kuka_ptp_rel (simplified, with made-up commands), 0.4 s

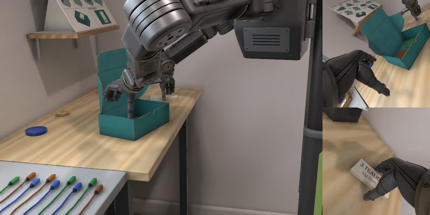R joints 73 40 -111 64 51 -65 116, 585 -395 795, 0 0 -100, 36 -93 0, 75, tips 12 -5 104, 17 83 106, 3 83 106, -11 84 102, -23 83 88. L joints 81 77 -118 131 -4 -28 82, 435 206 923, 29 -17 -94, -82 47 -34, 81, tips 12 9 104, 18 -87 105, 3 -89 106, -10 -89 102, -24 -87 86. Torso joints 762. Base. Camera -136 1104 1221, 43 -86 -28, -90 -44 -3

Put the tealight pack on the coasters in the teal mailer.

R: GRIP(59.3)
R: SET_thumb({thumb_x 0.1, thumb_y 6.9, thumb_z 0.1})
R: SET_index({index_x 0.0, index_y -5.8, index_z 0.1})
R: SET_middle({middle_x 0.0, middle_y -5.4, middle_z 0.0})
R: SET_ring({ring_x 0.0, ring_y -8.1, ring_z 0.0})
R: SET_little({little_x 0.1, little_y -5.4, little_z 2.5})
